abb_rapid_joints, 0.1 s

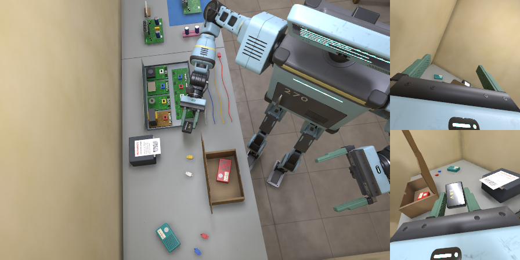R joints -44 53 22 127 -140 -5 5, 348 -384 137, 91 33 -23, 35 -94 3, 41. L joints 75 32 -17 137 -127 77 47, 447 122 554, 76 -64 -7, -60 -75 27, 110. Torso joints 485. Base. Camera 737 -47 1222, -32 -25 -91, -54 84 -4
T_ROB_R: MoveAbsJ [-43.6,53.2,21.6,127.4,-139.5,-5.2,5.0], vmax, fine, tool0;
T_ROB_R: g_MoveTo 41.4;
T_ROB_L: MoveAbsJ [75.2,32.1,-17.2,136.5,-127.3,77.5,46.5], vmax, fine, tool0;
T_ROB_L: g_MoveTo 110.0;
Set_torso [485.1];
Set_base [0.0,0.0,0.0];

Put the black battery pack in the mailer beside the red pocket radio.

T_ROB_R: MoveAbsJ [-51.6,51.1,22.7,132.8,-140.7,-5.4,2.4], vmax, fine, tool0;
T_ROB_R: g_MoveTo 35.9;
T_ROB_L: MoveAbsJ [75.0,32.2,-17.3,136.5,-127.4,77.4,46.5], vmax, fine, tool0;
Set_base [0.2,0.0,0.0];
